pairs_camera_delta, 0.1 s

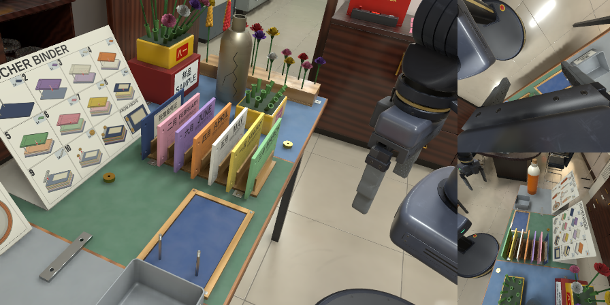R 214 43 529, -11 81 58, -71 34 -62, 110. Base. Camera 621, 11 -81 -58

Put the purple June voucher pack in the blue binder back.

position x=-1 y=+0 z=+1 rotation rx=-0.1 ry=+0.1 rz=-0.1 | base forward=+35 left=+2 turn_left=+3.8
